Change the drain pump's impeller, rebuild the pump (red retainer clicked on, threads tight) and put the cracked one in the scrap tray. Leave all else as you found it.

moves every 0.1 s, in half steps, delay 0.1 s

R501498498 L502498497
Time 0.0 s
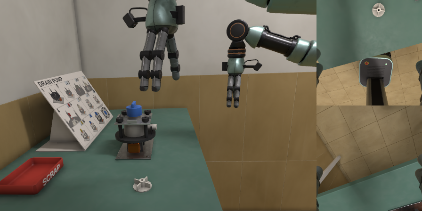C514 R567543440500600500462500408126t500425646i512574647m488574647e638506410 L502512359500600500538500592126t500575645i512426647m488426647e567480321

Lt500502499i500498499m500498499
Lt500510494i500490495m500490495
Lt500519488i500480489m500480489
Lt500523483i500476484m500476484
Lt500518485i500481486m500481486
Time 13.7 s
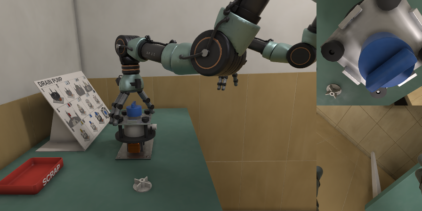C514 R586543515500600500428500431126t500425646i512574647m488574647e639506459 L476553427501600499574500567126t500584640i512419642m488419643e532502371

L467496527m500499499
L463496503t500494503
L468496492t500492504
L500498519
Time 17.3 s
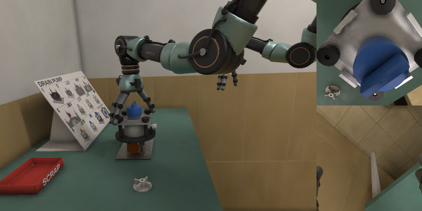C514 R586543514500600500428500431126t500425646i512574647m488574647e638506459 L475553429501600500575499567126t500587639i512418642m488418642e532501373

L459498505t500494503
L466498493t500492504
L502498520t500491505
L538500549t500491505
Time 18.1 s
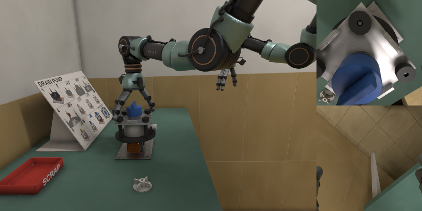C514 R585543515500600500428500431126t500425646i512574647m488574647e639506459 L477553435499600500574501567126t500582641i512416640m488408636e533499379

L509500447m500512506
L463498454i500513507m500503501
L460498492i500506504m500499500
L479500527i500501501m500497499
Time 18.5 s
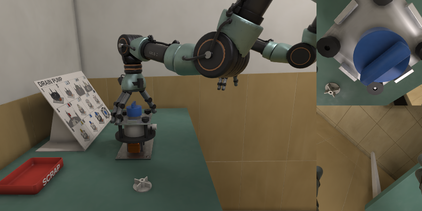C514 R586543515500600500428500431126t500425646i512574647m488574647e639506459 L476552425500600500574500568126t500584641i512418641m488420643e534503370

L482500536
L467496527t500497501
L460496504
L468498492t500492504
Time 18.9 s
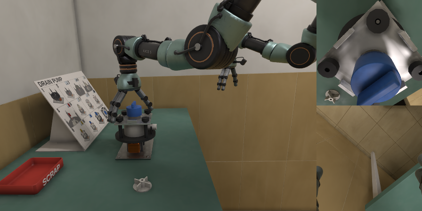C514 R586543515500600500428500431126t500425646i512574647m488574647e639506460 L472552432500600500574500567126t500589638i512418642m488418642e529498376

L502498520t500491505
L538498549t500490505
L551498524t500497502
L548498480t500501499
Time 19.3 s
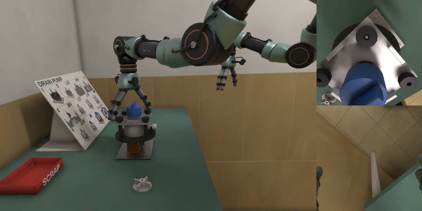C514 R585543515500600500428500431126t500425646i512574647m488574647e639506459 L473552438500600500573500568126t500581642i512418642m488413639e529496381

L556500455t500503499m500508504
L551498452m500513507
L512500446m500513506
L462496455i500513507m500503502
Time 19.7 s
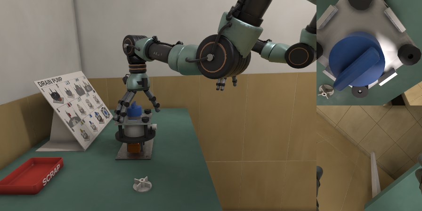C514 R585543515500600500428500431126t500425646i512574647m488574647e639506459 L481553430500600500574500567126t500583641i512409637m488418642e537503374

L459498491i500506503m500499500
L478502529i500502501m500497499
L481500535i500499500
L466496524t500497501
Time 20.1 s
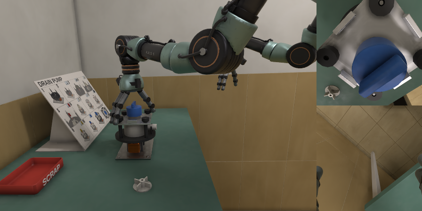C514 R586543515500600500428500431126t500425646i512574647m488574647e639506460 L475553430501600500574499567126t500587639i512419642m488418642e532501373

L463496503t500494503
L469496493t500492504
L502498520t500491505
L536500548t500491505
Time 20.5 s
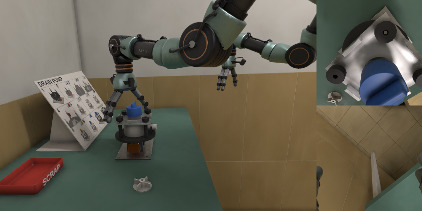C514 R585543515500600500428500431126t500425646i512574647m488574647e639506460 L469552433500600500573500568126t500587639i512417642m488418642e527497377

L551498524t500497502
L549498481t500501499
L555500457t500503499m500508505
L553498453m500514508
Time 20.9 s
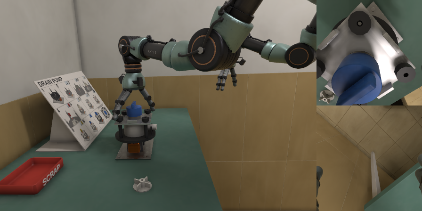C514 R585543515500600500428500431126t500425646i512574647m488574647e638506459 L477552435499600500574501567126t500582641i512415641m488408636e533499379

L530500455i500507503m500513506
L499498467i500514507m500504502
L487498483m500499499
L491500495i500502501m500497499
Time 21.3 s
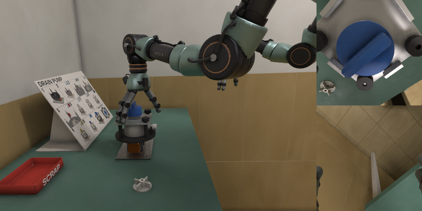C514 R586543515500600500428500431126t500425646i512574647m488574647e639506459 L481552427500600500574500568126t500584641i512418642m488420643e537504371

Li500499500m500498499
hold
L500496496
L482496487
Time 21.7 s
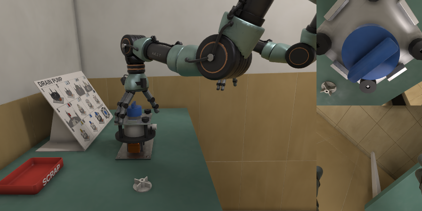C514 R585543515500600500428500431126t500425646i512574647m488574647e639506460 L480552427500600500573500568126t500584641i512418642m488418642e536503371

L467496484
L474500508
L488502535
L483498539
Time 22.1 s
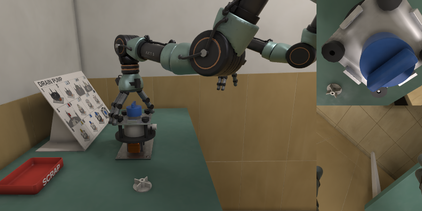C514 R585543515500600500428500431126t500425646i512574647m488574647e639506459 L476553427501600499574500567126t500585640i512418642m488418642e532502371

L467496527t500497501
L460496504t500494503
L466498493t500492504
L502500520t500491504
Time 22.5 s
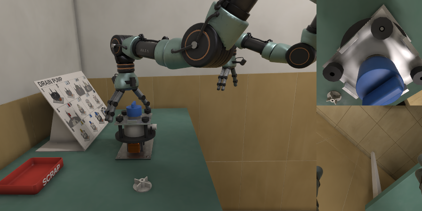C514 R585543516500600500428500431126t500425646i512574647m488574647e638506460 L470552432500600500574500568126t500588638i512418642m488418642e528497376

L541500551
L556498528t500498501
L550498479t500502500
L553500455t500503499
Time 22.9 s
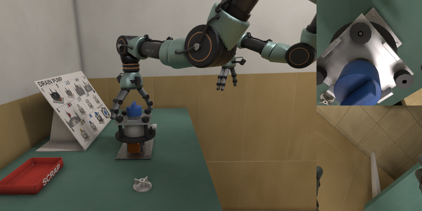C514 R585543515500600500428500431126t500425646i512574647m488574647e639506459 L475552437499600500574501567126t500581641i512418642m488408636e531497381

L547500454m500514508
L510502445m500513507
L463498454i500513507m500504502
L460498492i500506503m500499499
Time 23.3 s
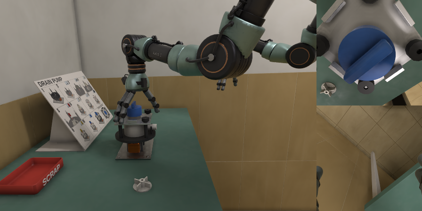C514 R586543515500600500428500431126t500425646i512574647m488574647e639506459 L479552427499600500574500567126t500583641i512415641m488420643e536503372

L481500531i500501501
L481500538i500499500
L471498524
L468498506t500495503m500499500
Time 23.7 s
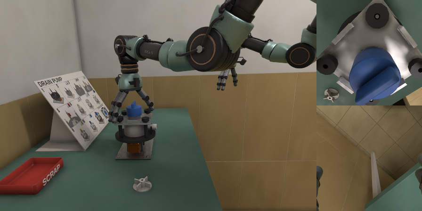C514 R586543515500600500428500431126t500425646i512574647m488574647e639506460 L473552432500600500574500567126t500588638i512418642m488418642e531499375

L472496499t500494503
L497496520t500495503
L527498540
L543498515t500501500
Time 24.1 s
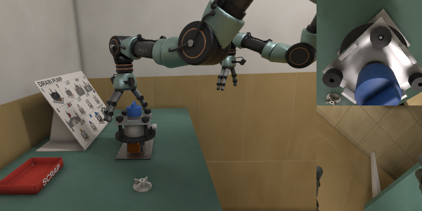C514 R585543515500600500428500431126t500425646i512574647m488574647e639506459 L470552436500600500573500568126t500582641i512418642m488417642e527496379

L546496472t500502499
L552498450
L546498448m500508504
L509500451m500504502
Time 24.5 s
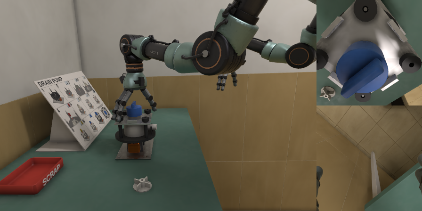C514 R585543515500600500428500431126t500425646i512574647m488574647e639506459 L479552431499600500574500568126t500583641i512412639m488416641e534501375

L463498468i500505503
L463500503i500502501m500499500
L481502531m500499500
L484498537
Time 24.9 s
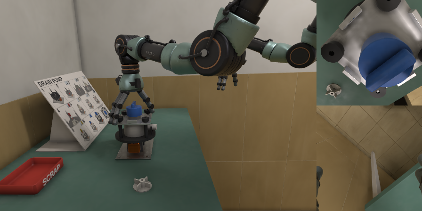C514 R585543515500600500428500431126t500425646i512574647m488574647e639506460 L476553427501600500574500567126t500586639i512418642m488418642e532502371

L470496526t500496502i500499499
L466498509t500494503
L471498501
L499498521t500495503
